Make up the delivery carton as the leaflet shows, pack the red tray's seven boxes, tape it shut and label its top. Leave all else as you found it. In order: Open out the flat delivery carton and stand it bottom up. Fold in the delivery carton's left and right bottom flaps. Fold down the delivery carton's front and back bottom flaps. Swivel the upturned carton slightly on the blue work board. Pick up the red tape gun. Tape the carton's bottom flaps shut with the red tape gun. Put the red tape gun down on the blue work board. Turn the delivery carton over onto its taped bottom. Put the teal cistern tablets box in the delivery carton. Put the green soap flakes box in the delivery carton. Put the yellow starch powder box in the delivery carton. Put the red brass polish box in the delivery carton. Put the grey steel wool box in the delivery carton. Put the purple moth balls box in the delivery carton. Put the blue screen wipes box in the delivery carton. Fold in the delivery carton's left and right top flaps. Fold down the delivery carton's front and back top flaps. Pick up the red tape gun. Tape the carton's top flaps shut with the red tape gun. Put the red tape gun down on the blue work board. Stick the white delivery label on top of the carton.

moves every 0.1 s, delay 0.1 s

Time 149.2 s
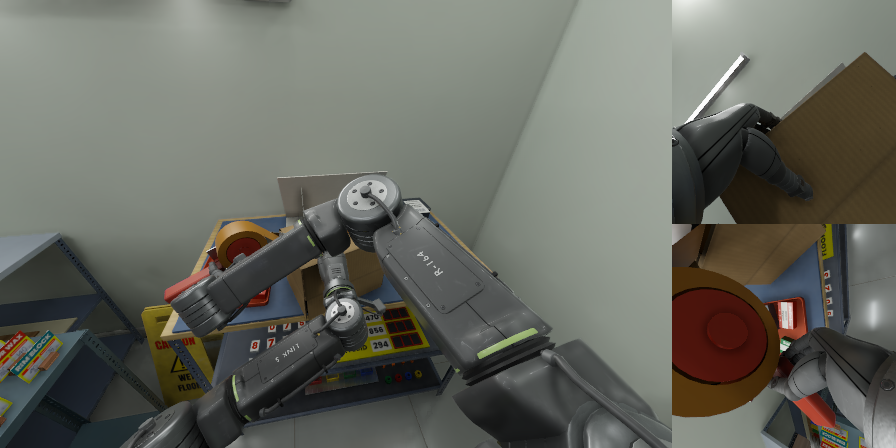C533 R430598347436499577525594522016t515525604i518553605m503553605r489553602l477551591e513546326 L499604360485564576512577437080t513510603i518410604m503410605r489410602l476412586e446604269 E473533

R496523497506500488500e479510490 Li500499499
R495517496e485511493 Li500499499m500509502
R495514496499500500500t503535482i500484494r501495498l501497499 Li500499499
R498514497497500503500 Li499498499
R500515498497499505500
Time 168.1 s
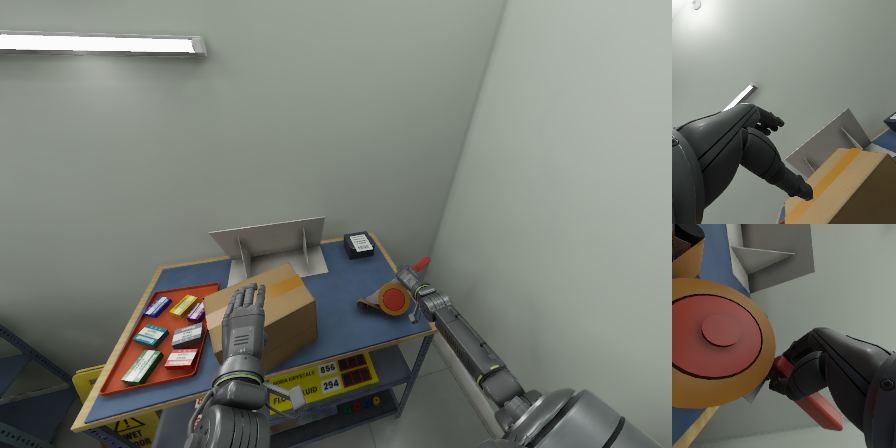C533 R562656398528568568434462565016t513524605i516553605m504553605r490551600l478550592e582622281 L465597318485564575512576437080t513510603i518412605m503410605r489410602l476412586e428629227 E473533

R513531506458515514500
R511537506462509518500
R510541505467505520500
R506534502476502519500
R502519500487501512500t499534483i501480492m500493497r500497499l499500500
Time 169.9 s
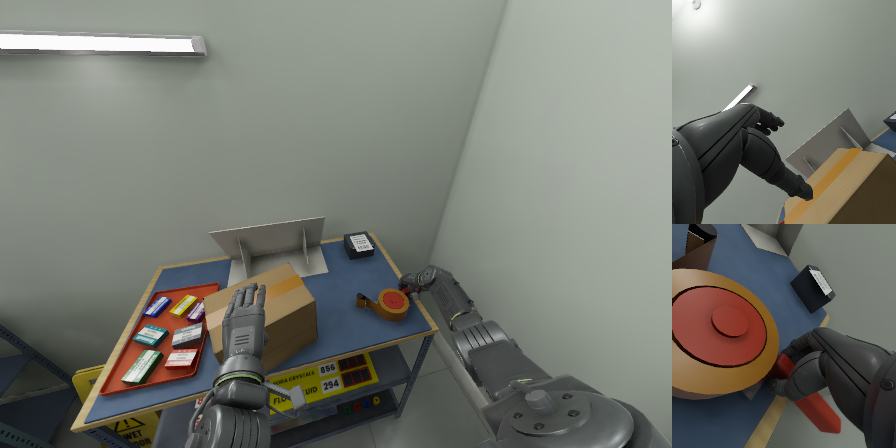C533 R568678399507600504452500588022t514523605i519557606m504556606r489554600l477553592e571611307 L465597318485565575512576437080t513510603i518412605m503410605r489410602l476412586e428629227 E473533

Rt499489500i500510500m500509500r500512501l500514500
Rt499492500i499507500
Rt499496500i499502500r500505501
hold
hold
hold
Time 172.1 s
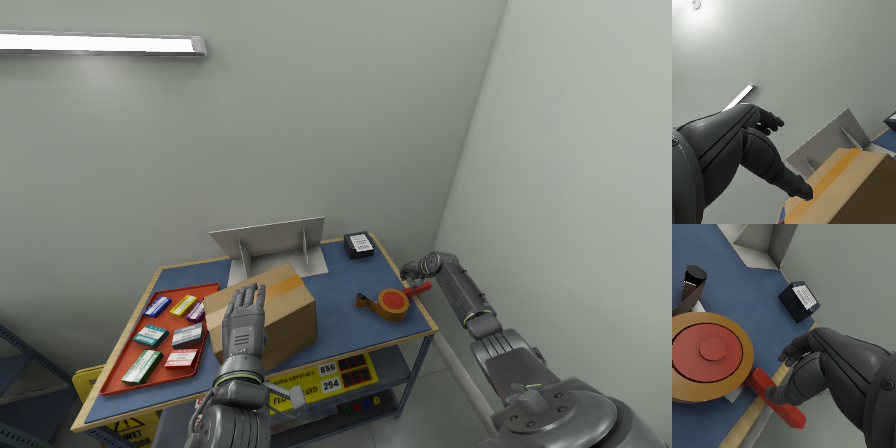C533 R567662398507600504453500588038t513514605i518564606m504565606r489565602l477567592e578610303 L465597318485565575512576437080t513510603i518412605m503410605r489410602l476412586e428629227 E473533

hold
R501498499
R501499500
R501499500
hold
hold
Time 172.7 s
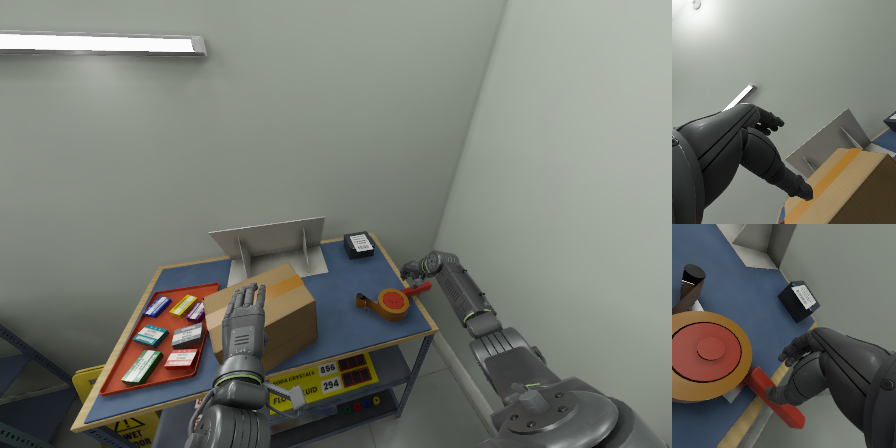C533 R567662399507600504452500588038t513514605i518564606m504565606r489565602l477567592e578610303 L465597318485565575512576437080t513510603i518412605m503410605r489410602l476412586e428629227 E473533

hold
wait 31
R486493482502496512500 L486509493501502497500
R473488466505492525500 L474519487501504493500
R464484454507490534500e508527455 L465526482502506491500
R462482450508489537500e499528455 L463526481502506491500
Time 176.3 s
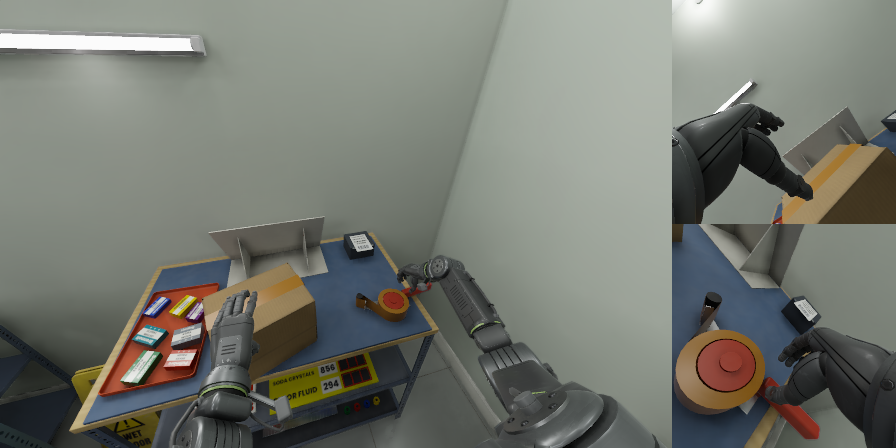C533 R559659389483598508448484584038t513514605i518564606m504565606r489565602l477567592e581616293 L458603315492564576515576437080t513510603i518412605m503410605r489410602l477412586e420628215 E473533

R462483451508489537500e490528459 L463527482502506491500
R462484453507488537500 L463528484502506491500
R462486454507488537500 L463528485502506491500
R461486453507488538500 L464528484502505491500
R460486453508489538500e472519472 L464528483502505491500
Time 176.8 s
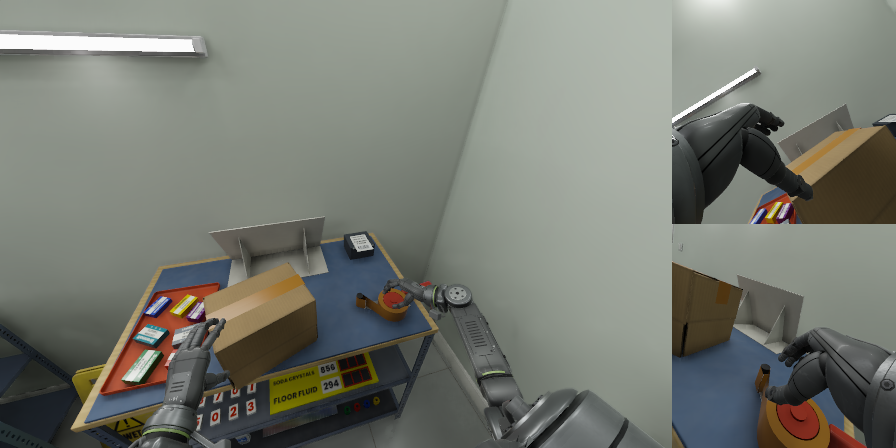C533 R540652369432573510453447571038t513514605i518564606m504565606r489565602l477567592e574627277 L442615308509562578519576438080t513510603i518412605m503410605r489410602l477412586e408620194 E473533

R462487455507489536500e479513476 L466526484502505491500
R474490469505493525500e489507485 L476518488501504494500
hold
R497498496501499505500
R500500499500499502500
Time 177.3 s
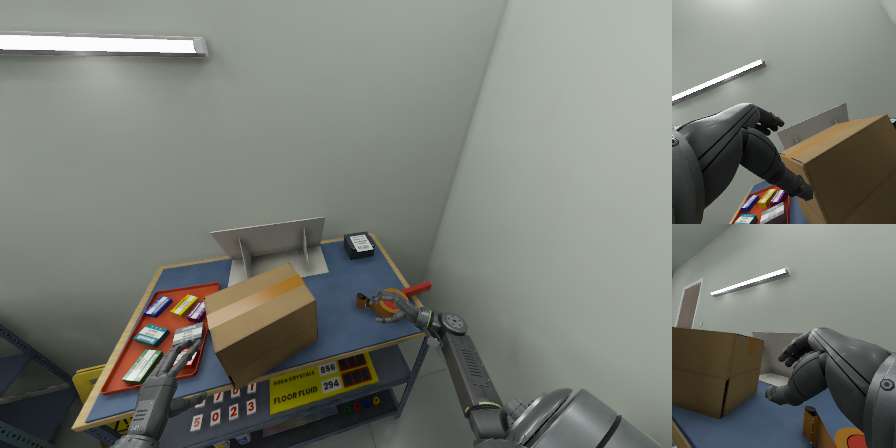C533 R530647358412546506467430563038t513514605i518564606m504565606r489565602l477567592e570631271 L433622305518559578522575438080t513510603i518412605m503410605r489410602l476412586e409617185 E473533

hold
hold
hold
hold
hold
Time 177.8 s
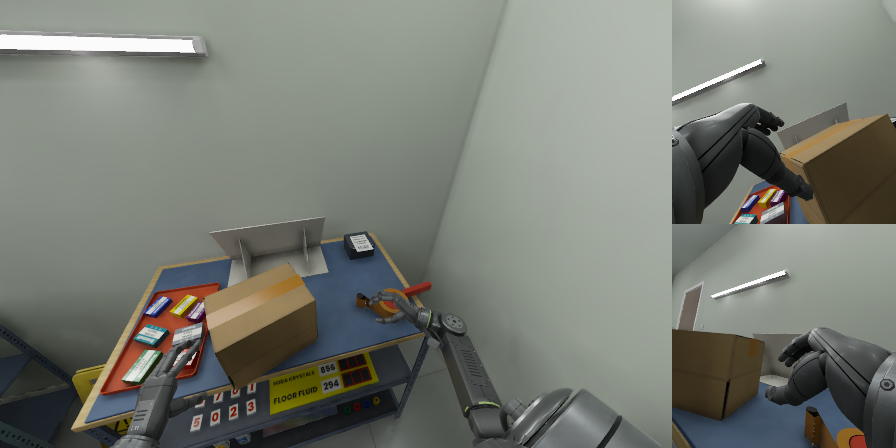C533 R530648357411545506468429563038t513514605i518564606m504565606r489565602l477567592e569631271 L433622304518559578522575438080t513510603i518412605m503410605r489410602l476412586e409617184 E473533

L501500499
R500500499
R500500499
L501499499
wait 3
B503500502
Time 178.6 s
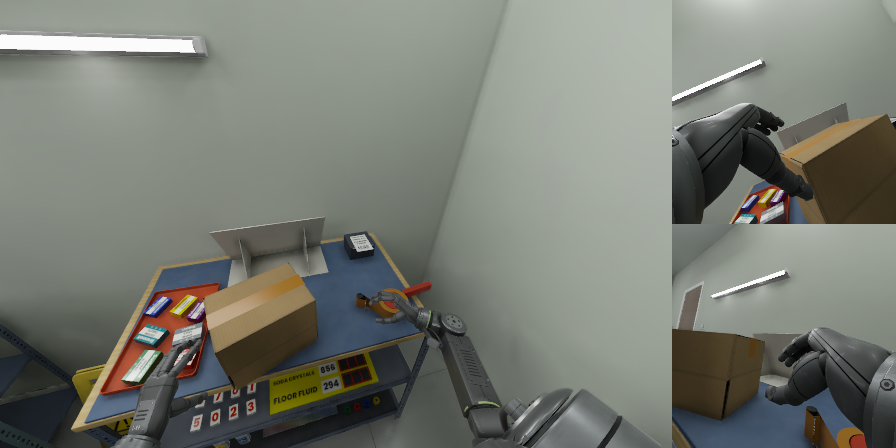C533 R530648357411545505468429563038t513514605i518564606m504565606r489565602l477567592e569631271 L433622305518559578522575438080t513510603i518412605m503410605r489410602l476412586e409618184 E473533

B513499507
B526497513
B538496519
B546495523
B550495525
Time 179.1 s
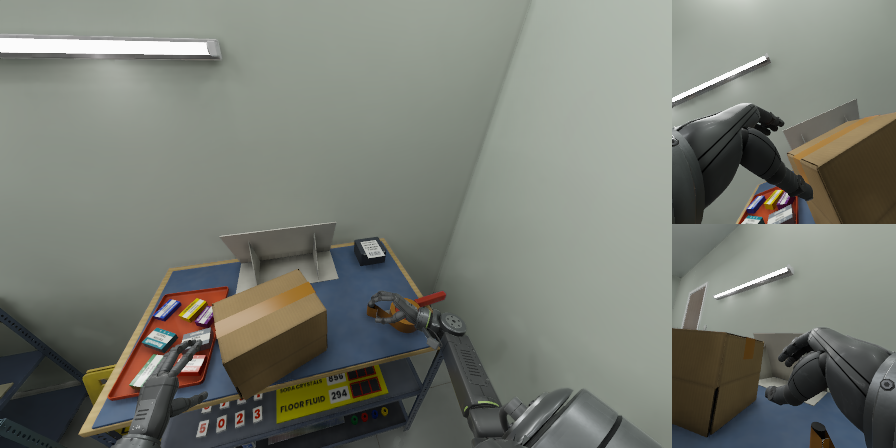C533 R529648358411545506468429563038t513514605i518564606m504565606r489565602l477567592e568631272 L433622305517559579522575438080t513510603i518412605m503410605r489410602l476412586e408618185 E473533

B548496525
B541496522
B531497516
B518498509
hold
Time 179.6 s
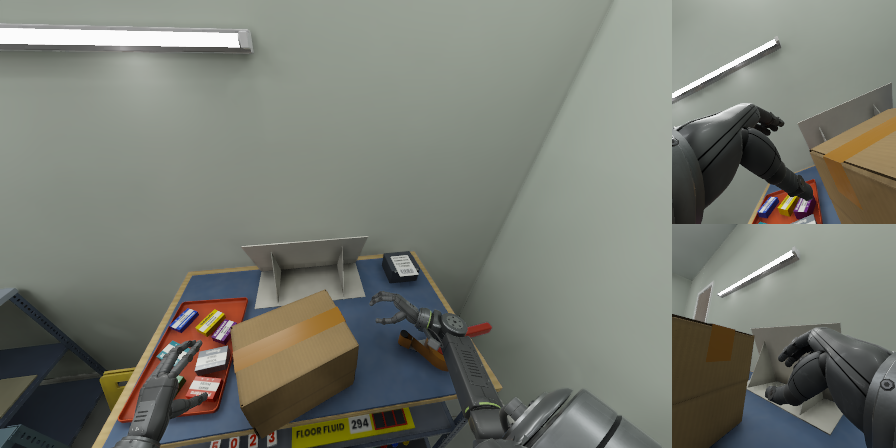C534 R530648356411546505468430563038t513514605i518564606m504565606r489565602l477567592e570631268 L434623303518560578523575438080t513510603i518412605m503410605r489410602l476412586e410617182 E473533

hold
hold
hold
hold
hold
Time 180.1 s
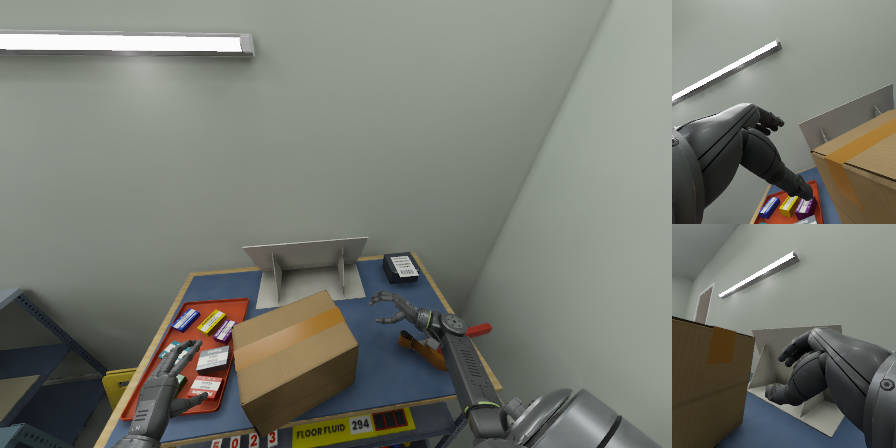C533 R529648357411545506468429563038t513514605i518564606m504565606r489565602l477567592e569631271 L433622305518559578522575438080t513510603i518412605m503410605r489410602l476412586e409618185 E473533

hold
hold
hold
hold
hold
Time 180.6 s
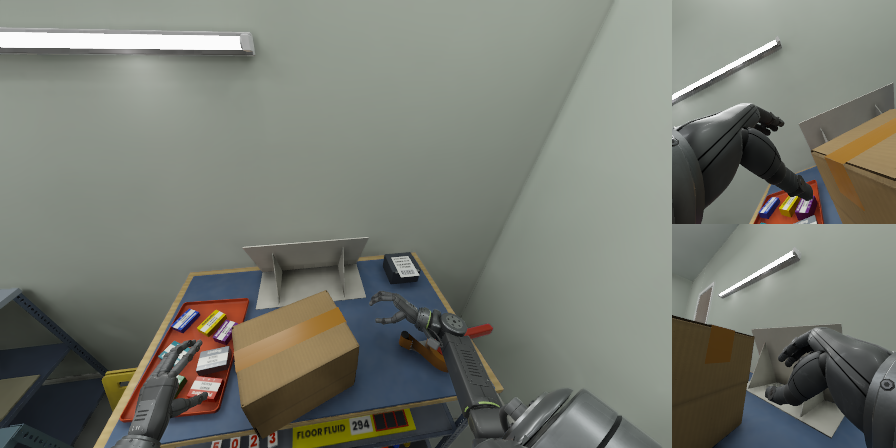C533 R530648357411545506468429563038t513514605i518564606m504565606r489565602l477567592e569631271 L433622305518559578522575438080t513510603i518412605m503410605r489410602l476412586e409618184 E473533

hold
hold
Li499499499m500503500
Li498499499m500520498r500513502l500504502
Li496498499m501543483r500539493l502524506
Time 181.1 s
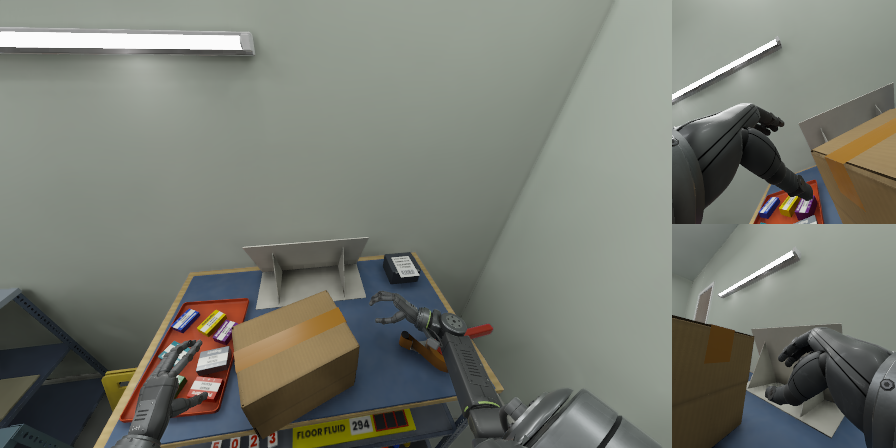C533 R530648357411545506468429563038t513514605i518564606m504565606r489565602l477567592e569631271 L433622304518559578522575438080t513510603i517414605m503417605r489413602l477413586e409618184 E473533

Li496497499m502547463r502553469l505549493
Lm501529463r502540455l506549469
Lm501511477r502516463l504529461
Ll501507473
Lm500501496r500500495l500499489
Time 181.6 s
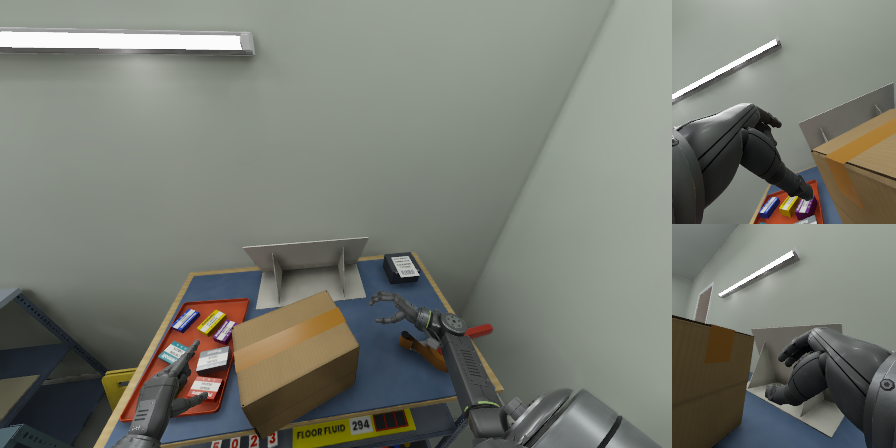C533 R530648357411545506468429563038t513514605i518564606m504565606r489565602l477567592e569631271 L433622304518559578522575438060t513510603i513411604m505463566r492466558l482468554e409618184 E473533

Lm500500497r500500498
Ll500499498
Rt500498500i500502500m500498499
Rt500492501i499509501m500489494r500492497l500498500 Ll500500499
Rt500484501i497518500m500478480r501480487l503484496
Rt500479499i496520498m501475466r502469468l505470483
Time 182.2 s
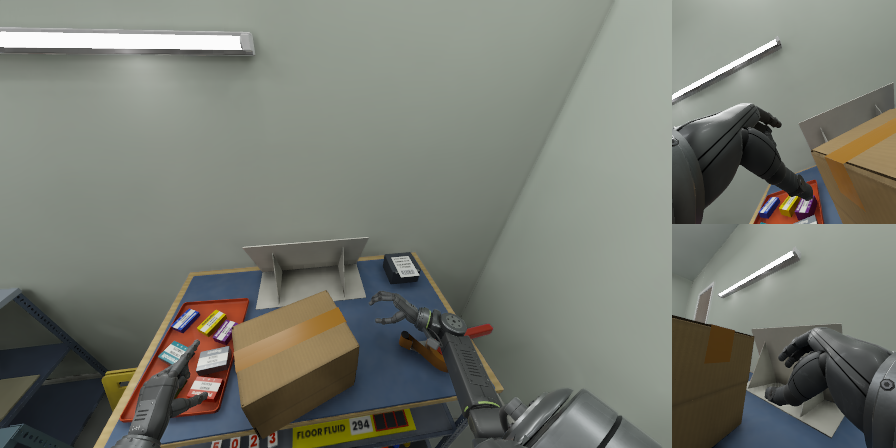C533 R530648357411545505468429563042t513509605i517570607m503558602r489560600l477565592e569631271 L433622305518559578522575438060t513510603i513411604m505463563r492466556l482467550e409618184 E473533

Rt500483498i496515497m502484465r502479462l505470465
Rm502494481r501490471l502484464
Rm500498493l500497478
Rm500500496l500500494
Rr500500496l500500497
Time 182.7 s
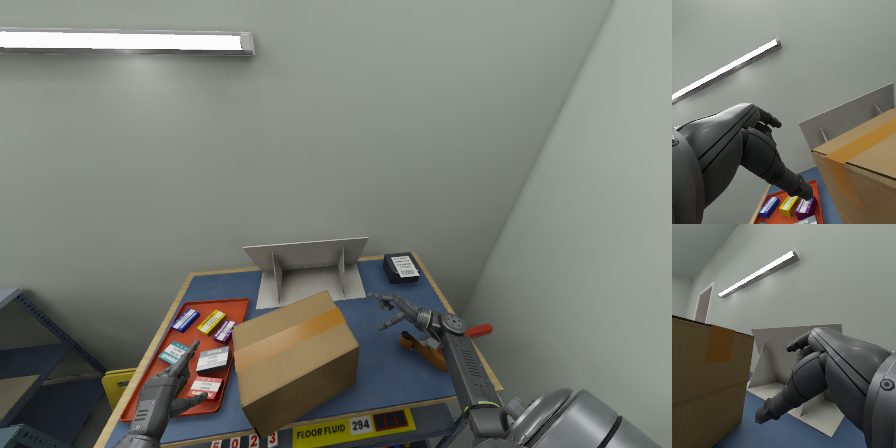C533 R530648357411545506468429563060t513490603i513589604m505536566r491534559l482533553e569631271 L433622305518559578522575438060t513510603i513411604m505463563r492466556l482467550e409618184 E473533

Rr500500498l501500498
Rr500500498 E506511
Rr500500499 E519535
E536564
E546583
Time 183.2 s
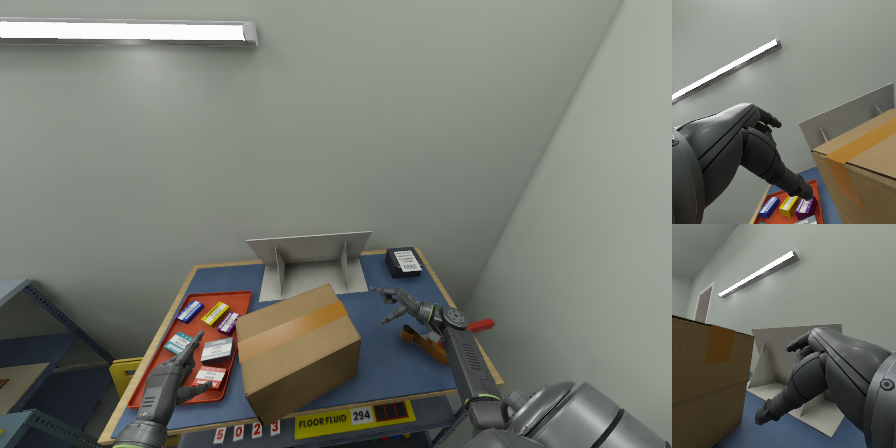C538 R535646356411545509471429564061t513490603i513589604m505537562r491534556l482533551e571629268 L437621308521559578520575437060t513510603i513411604m505463563r492466556l482467550e407616189 E475538

E546582
E533560
hold
hold
hold
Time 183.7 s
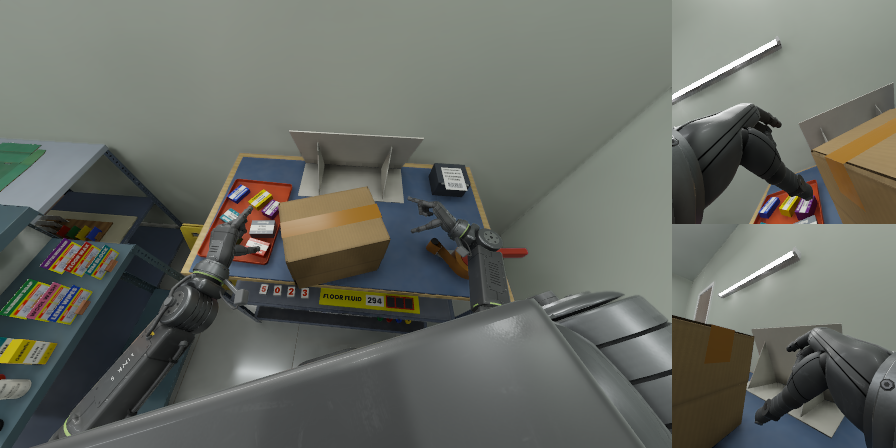C557 R558640352415545525483429569061t513490603i513589604m505537562r491534556l482533551e577623259 L452614322535559573508575435060t513510603i513411604m505463563r492466556l482467550e401609210 E486557

hold
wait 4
L500500499500500501500
L499501499501500504500
L497502500503500510500
L495504501505499517500
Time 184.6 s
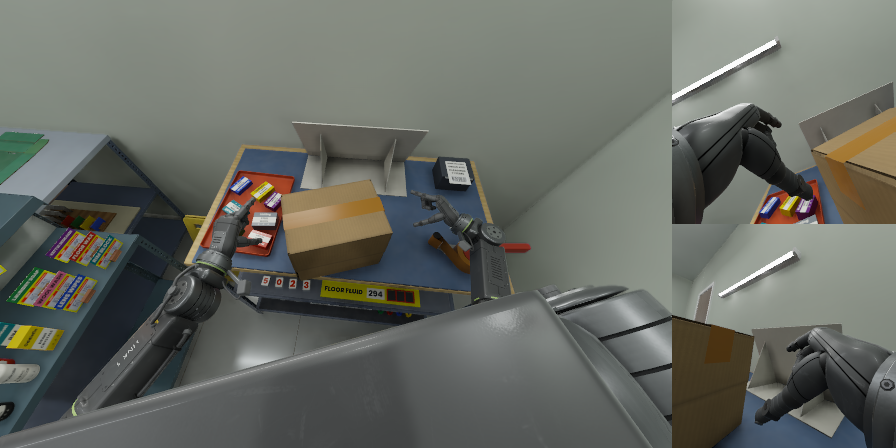C558 R559639352415545526483429569061t513490603i513589604m505537562r491534556l482533551e577622258 L453614323533560573505576435060t513510603i513411604m505463563r492466556l482467550e401609211 E486558

L493507503507499525500e501501501
L490508504509499533500e502502501
L488509505511499540500e501501502
L486510505512498547500e500500503
L484509506514498554500e499500504
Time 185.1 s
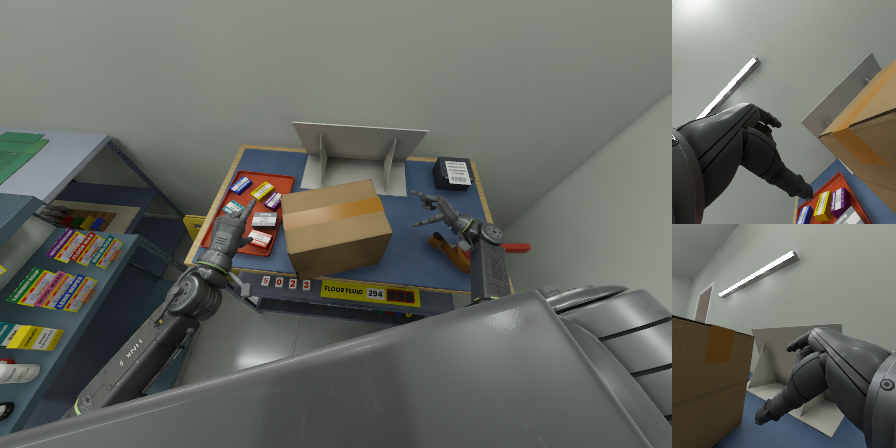C558 R559639352415545526483429569061t513490603i513589604m505537562r491534556l482533551e577622258 L448617325508560579475578443060t513510603i513411604m505463563r492466556l482467550e401609212 E486558

L482507507515497560500e499500504
L481506507516497565500e499500504
L481503506517497570500e499500504
L483500506517497575500e499500504
L486496505518497579500e499500505
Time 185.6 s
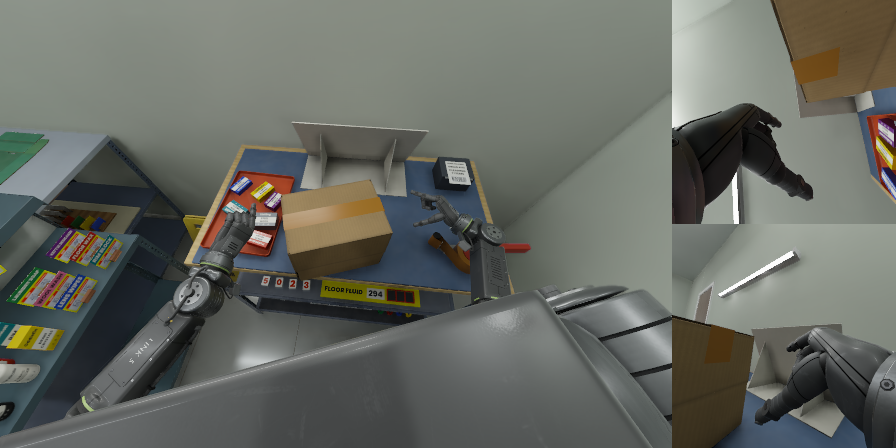C558 R559639352415545526483429569061t513490603i513589604m505537562r491534556l482533551e577622258 L438619329458517589415527455060t513510603i513411604m505463563r492466556l482467550e401609214 E486558

L490494504519496582500e499500505
L495493502520496584500e499500505
L501493500520496586500e499500505
L507495499521496587500e499500505
L512498497521496587500e499500505
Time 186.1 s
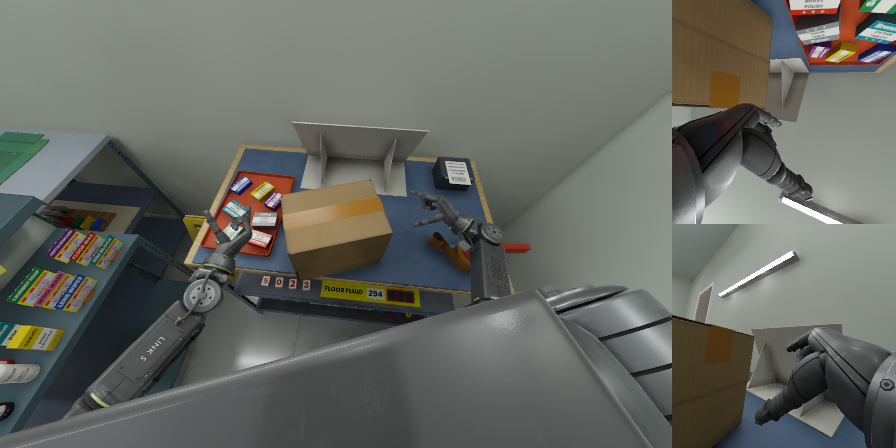C558 R559639352415545526483429569061t513490603i513589604m505537562r491534556l482533551e577622258 L436614330483443581446437444060t513510603i513411604m505463563r492466556l482467550e400609216 E486558

L516502496522496586500e500500505
L518507495522497584500e500500505
L520512494523497582500e500500505
L519517494523498579500e499500505
L518520494523498575500e499500505
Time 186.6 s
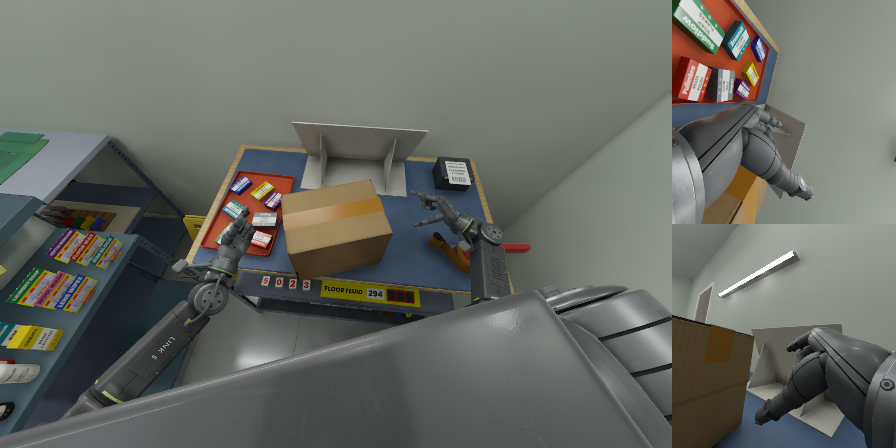C558 R559639352415545526483429569061t513490603i513589604m505537562r491534556l482533551e577622258 L446618328562451562539451422060t513510603i513411604m505463563r492466556l482467550e400609218 E486558

L515522494522499570500e499500504
L512523495521499565500e499500504
L509524495520500560500e499499504
L507523496519500554500e499499504
L504521497517501547500e499499504
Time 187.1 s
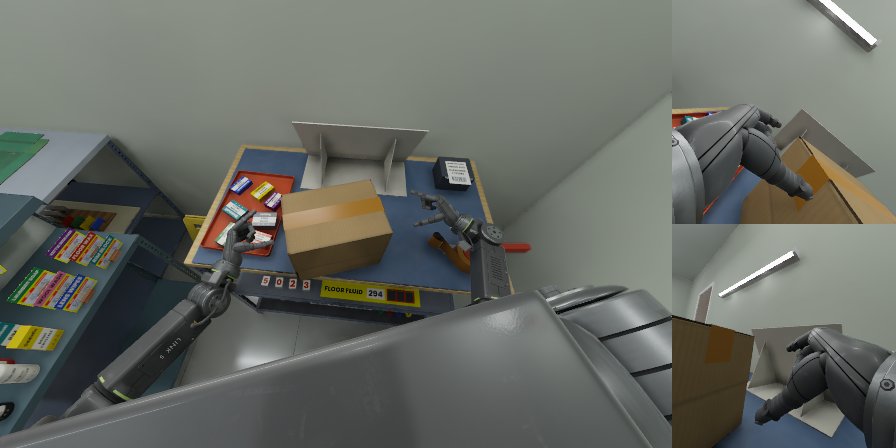C558 R559639352415545526483429569061t513490603i513589604m505537562r491534556l482533551e577622258 L453630326581513557551532420060t513510603i513411604m505463563r492466556l482467550e400609220 E486558

L502518497515501540500e499500503
L501514497512501533500e499500502
L500511498510501525500e499500502
L500507498507501517500e499499502
L500504499504500510500e500499501
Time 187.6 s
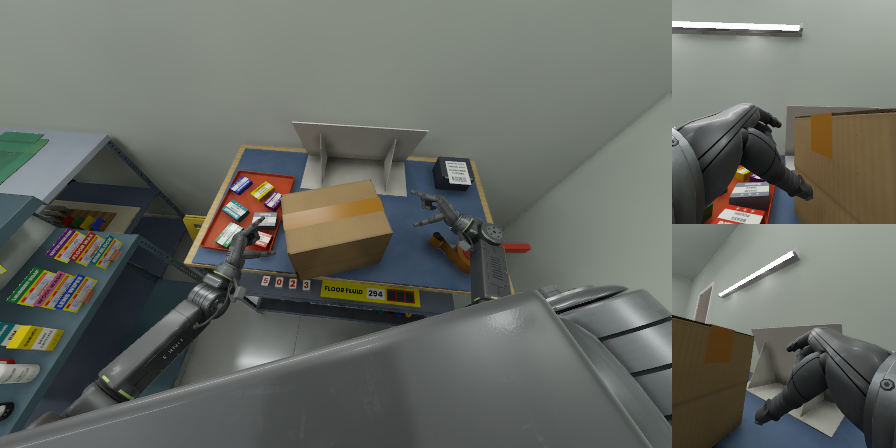C558 R559639352415545526483429569061t513490603i513589604m505537562r491534556l482533551e577622258 L453638325566543562521568430060t513510603i513411604m505463563r492466556l482467550e400609221 E486558

Le500500501
hold
hold
hold
hold
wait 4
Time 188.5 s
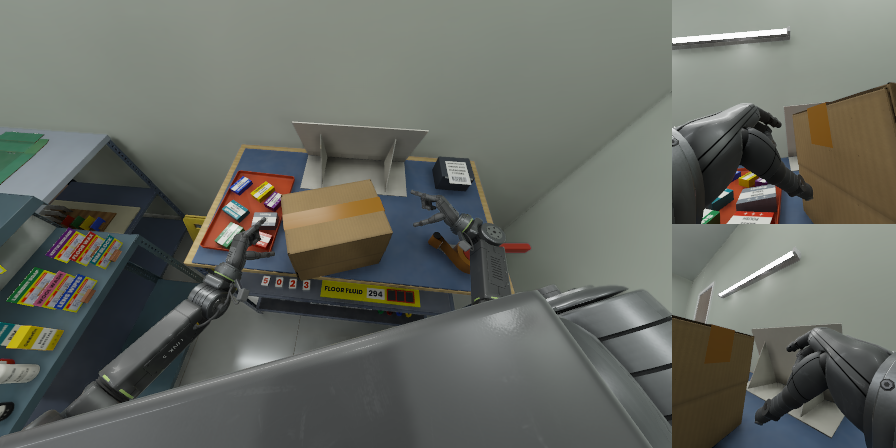C558 R559639352415545526483429569061t513490603i513589604m505537562r491534556l482533551e577622258 L453639326563545563517571431060t513510603i513411604m505463563r492466556l482467550e400609221 E486558

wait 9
R482499495t500505501i500495501 L505500500t500496501i500505501
R463499490t500512503i500493502r500500499l500500499 L510500501
R449498487t500504501i500499500 L513499502i500503501
R448498487i500500501e485505478 L513499502
R458498489e494501483 L515499502
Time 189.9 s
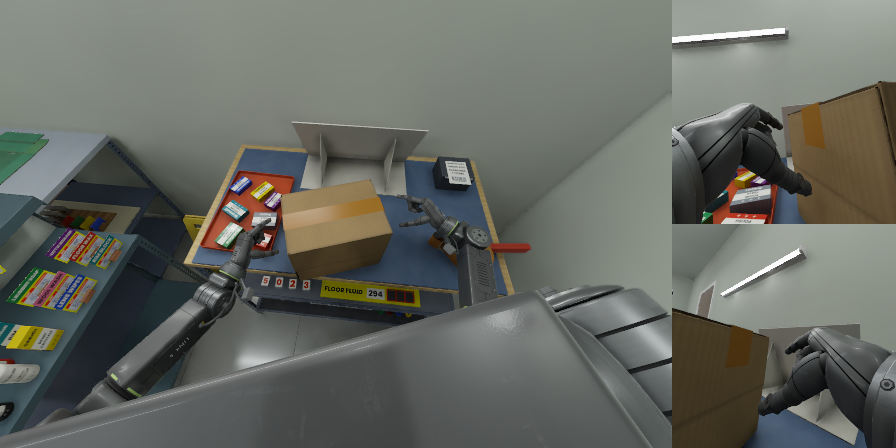C558 R544639348415546526483429569053t513496605i513586605m505537562r491533555l482533550e571625252 L457639327563545563518571431055t513506604i513415605m505463563r492466556l482467550e403612221 E486558

R472499492e501499488 L517500503
R486500495e502499494 L513500502
L507499501
hold
hold
